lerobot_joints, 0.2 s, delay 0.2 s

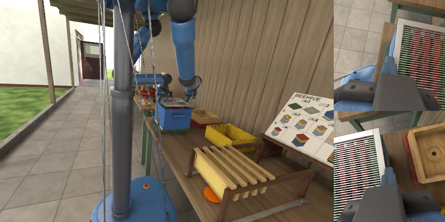R joints -49 34 57 23 -64 -45, 446 325 943, 2 57 -82, 100 -2 1, 0. L joints -7 -39 134 -35 -99 92, 199 329 946, -1 58 -82, 100 -1 -2, 0. Torso joints 779. Base. Camera -189 -839 1227, 35 89 -29, 94 -34 9
{"right_j1.pos": -48.9, "right_j2.pos": 33.6, "right_j3.pos": 57.0, "right_j4.pos": 23.4, "right_j5.pos": -64.3, "right_j6.pos": -45.5, "right_grip.pos": 0, "left_j1.pos": -7.3, "left_j2.pos": -38.8, "left_j3.pos": 133.9, "left_j4.pos": -35.4, "left_j5.pos": -98.8, "left_j6.pos": 91.9, "left_grip.pos": 0, "t1.pos": 778.6, "forward.pos": 0.0, "left.pos": 0.0, "turn_left.pos": 0.0}

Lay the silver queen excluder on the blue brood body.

{"right_j1.pos": -49.1, "right_j2.pos": 33.6, "right_j3.pos": 56.0, "right_j4.pos": 24.1, "right_j5.pos": -63.7, "right_j6.pos": -45.7, "right_grip.pos": 0, "left_j1.pos": -7.1, "left_j2.pos": -38.9, "left_j3.pos": 133.2, "left_j4.pos": -35.5, "left_j5.pos": -97.1, "left_j6.pos": 92.4, "left_grip.pos": 0, "t1.pos": 778.7, "forward.pos": 0.0, "left.pos": 0.0, "turn_left.pos": 0.0}
